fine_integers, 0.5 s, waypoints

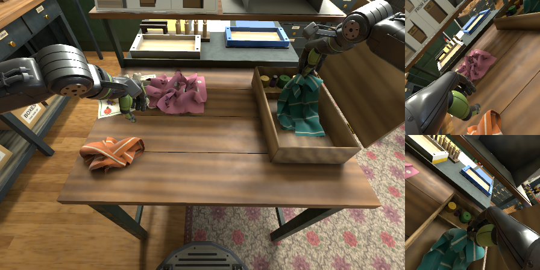R 642 -325 162, 0 0 -100, 100 -1 0, 0, tips 16 44 124, 22 55 125, 3 51 124, -13 49 122, -28 50 109. L 468 192 147, 1 0 -100, -96 27 -1, 29, tips 15 -25 124, 21 -69 125, 4 -69 125, -13 -69 122, -27 -71 109. Base. Head 0 52. Camera 99 13 521, 61 -1 -79, 0 -100 1
64150,-32525,16180,22259,22088,10,0,1570,4352,12401,2168,5526,12533,325,5117,12447,-1256,4866,12183,-2785,5049,10933,46849,19204,14652,-18892,24965,-60,2878,1500,-2491,12409,2125,-6860,12504,394,-6878,12534,-1275,-6861,12187,-2748,-7092,10878,0,0,0,-7,9066

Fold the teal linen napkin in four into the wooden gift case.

65756,-32547,13610,22249,22060,38,0,1879,7109,10897,1987,3893,11812,467,4458,12065,-1245,4916,12113,-2776,5045,10934,46839,19204,14651,-18893,24968,-59,2909,1474,-2415,12438,2085,-6942,12589,378,-6826,12547,-1221,-6830,12195,-2739,-7098,10875,-6,1,1,-14,9065
